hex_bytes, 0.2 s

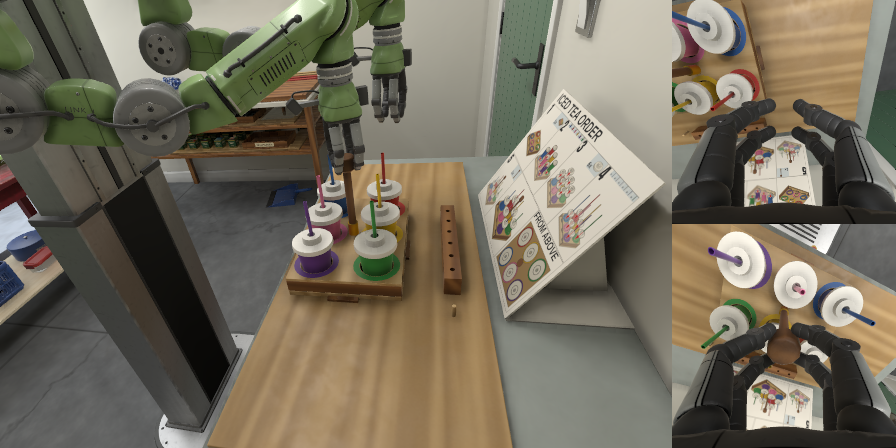R -18 298 656, 1 100 0, -21 0 98, 16, tips 19 -16 146, 18 16 146, -18 14 146, -18 -15 146. L 93 278 848, 0 100 0, 37 0 93, 18, tips 18 17 147, 18 -17 147, -18 -17 147, -18 18 147. Base. Camera 524, -7 55 83, 99 12 0

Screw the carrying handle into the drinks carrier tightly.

7FD7FC803808801D4BFE7800800800800800800800800800800800800800800800800800800DA8800800800800800800800800800800800800800800800
